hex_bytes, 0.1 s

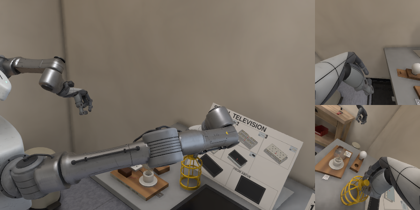R 171 846 1224, -1 100 0, -51 0 86, 13, tips 16 33 134, 26 63 135, 7 62 135, -11 44 66. L -281 822 1478, 42 89 -18, -35 -3 -94, 5, tips 17 -35 122, 19 -66 124, 7 -47 80, -11 -43 71. Camera 1010, 2 46 89, 100 -4 0

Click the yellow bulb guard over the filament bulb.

81780B765800800800FFF8008008008008008008008008008008077E7800800800800800800F56800800800800800800800800800800800800
